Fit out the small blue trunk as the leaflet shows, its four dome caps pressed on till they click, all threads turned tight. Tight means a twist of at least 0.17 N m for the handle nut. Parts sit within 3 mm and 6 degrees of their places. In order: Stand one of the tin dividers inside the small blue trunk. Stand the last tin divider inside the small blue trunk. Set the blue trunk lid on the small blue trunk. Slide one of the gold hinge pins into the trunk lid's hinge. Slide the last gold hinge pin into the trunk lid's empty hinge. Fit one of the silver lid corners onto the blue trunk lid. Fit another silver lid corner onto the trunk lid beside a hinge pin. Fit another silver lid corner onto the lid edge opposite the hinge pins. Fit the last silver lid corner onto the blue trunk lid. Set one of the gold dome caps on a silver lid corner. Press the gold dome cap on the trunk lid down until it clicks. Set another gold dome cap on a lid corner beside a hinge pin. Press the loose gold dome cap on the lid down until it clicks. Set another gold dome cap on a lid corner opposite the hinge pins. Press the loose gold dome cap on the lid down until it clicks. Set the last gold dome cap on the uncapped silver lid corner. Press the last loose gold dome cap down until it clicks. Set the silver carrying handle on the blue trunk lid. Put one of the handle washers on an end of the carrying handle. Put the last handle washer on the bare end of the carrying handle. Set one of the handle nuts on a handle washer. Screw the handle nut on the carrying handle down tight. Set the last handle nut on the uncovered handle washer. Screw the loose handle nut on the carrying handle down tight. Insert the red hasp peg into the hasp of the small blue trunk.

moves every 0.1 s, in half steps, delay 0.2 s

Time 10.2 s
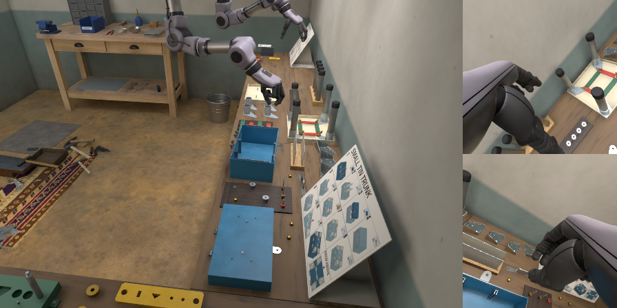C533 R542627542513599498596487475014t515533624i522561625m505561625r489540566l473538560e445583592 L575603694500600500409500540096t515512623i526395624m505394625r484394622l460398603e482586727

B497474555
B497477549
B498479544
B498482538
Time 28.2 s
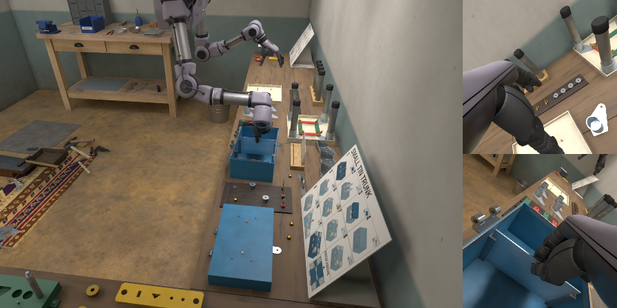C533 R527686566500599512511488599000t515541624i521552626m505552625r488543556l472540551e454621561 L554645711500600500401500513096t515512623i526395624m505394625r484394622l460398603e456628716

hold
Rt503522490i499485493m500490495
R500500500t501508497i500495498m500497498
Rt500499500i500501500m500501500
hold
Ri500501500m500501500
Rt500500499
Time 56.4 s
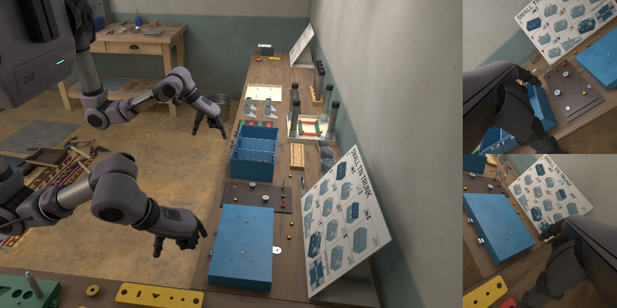C533 R470647379504600504593495535071t515488623i526605624m505544574r489540566l473538560e374628389 L478646506500600499401500514071t515512623i526396624m505456575r489460566l473463560e380628512

R555570504523526505500 L552560452480496501500
R559576506525530505500 L553566448478496501500
R562576508525532503500 L555566448478496501500
R560576508525530503500 L554564450480496501500
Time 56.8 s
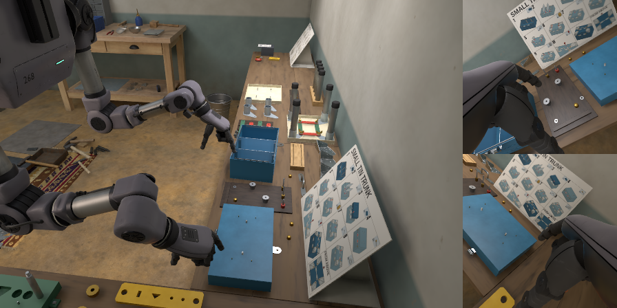C533 R481662381502598519599494516071t515488623i526605624m505544574r489540566l473538560e380627389 L489658496498599485401500511071t515512623i526396624m505456575r489460566l473463560e387628505

R559580506527532502500 L555566448478496501500
R559576504525532503500 L556566450478496501500
R556576508523530503500 L556568450478496501500
R547560508519526503500 L555566448478494499500
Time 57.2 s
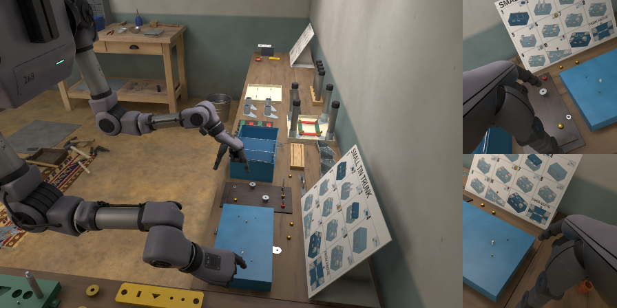C533 R494678383506593537600497492071t515488623i526605624m505544574r489540566l473538560e390625389 L500673484497595469400500508071t515512623i526396624m505456575r489460566l473463560e397627501

R533542504514518502500 L554564450480494499500
R516524500506510501500 L543554460484496500500
L530538472488498500500
L514518486494498499500
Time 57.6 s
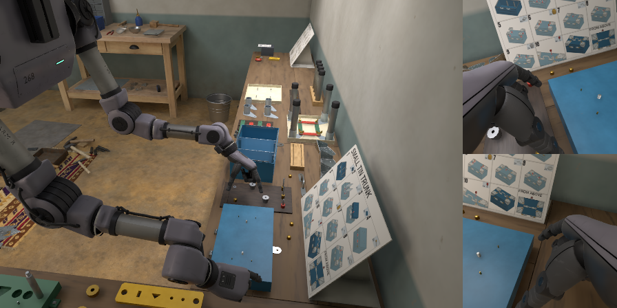C533 R502688384510588546598501479071t515488623i526605624m505544574r489540566l473538560e399621388 L512686473497590456400500505071t515512623i526396624m505456575r489460566l473463560e410623497

L504506497
R500500500
hold
L500500500
hold
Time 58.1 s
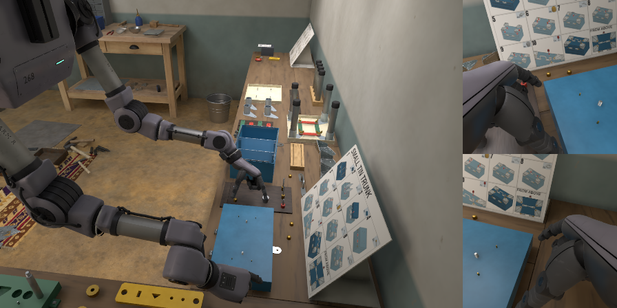C533 R502688385510589545598500478071t515488623i526605624m505544574r489540566l473538560e399621388 L514688472498588453400500505071t515512623i526396624m505456575r489460566l473463560e413622496

R501508504 L500508498
R503520510502500498500 L500522498
R503530510 L500530498500500502500
R501532506 L498534500
R500532502 L500534500
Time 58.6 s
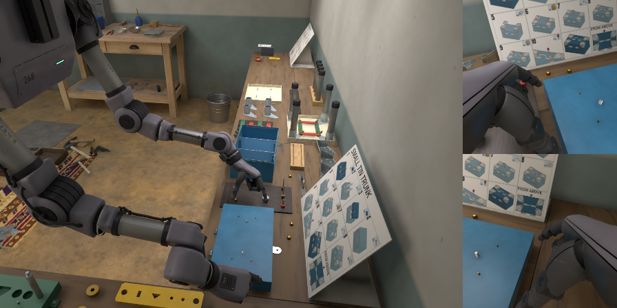C533 R502691386510588546598500478071t515488623i526605624m505544574r489540566l473538560e401621389 L513691471498588453400500505071t515512623i526396624m505456575r489460566l473463560e415621496

R500534500 L500534502
R502530500 L500528498
R503522504 L499518496
R501516508 L499512492
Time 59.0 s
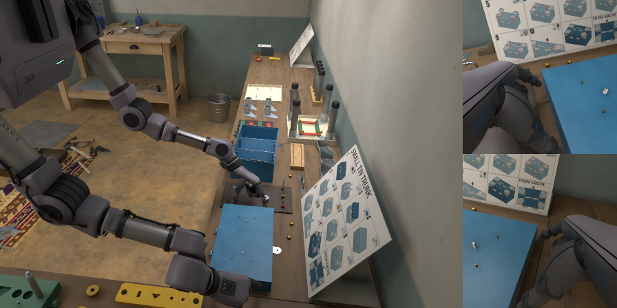C533 R502698387511588546598500478071t515488623i526605624m505544574r489540566l473538560e405618388 L513699471497588453400499505071t515512623i526396624m505456575r489460566l473463560e419619496

R500506512 L498506488
R502500512 L498500486
R502500512 L498500488
R502500514t501500500 L498500484
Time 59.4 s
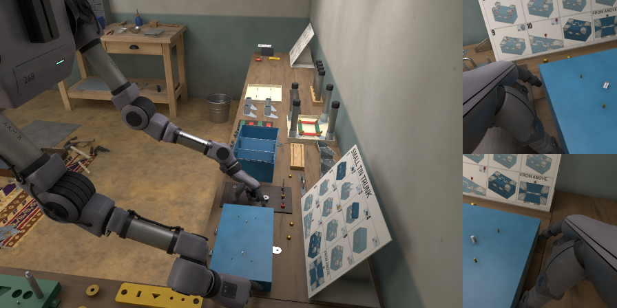C533 R503701388511588546598500478071t515488623i526605624m505544574r489540566l473538560e406618389 L513701470497588453400500504071t515512623i526396624m505456575r489460566l473463560e420618495

R503500520 L497500480
R503500522t502500500 L497500478t502500500
Rt504500500
Lt504500500
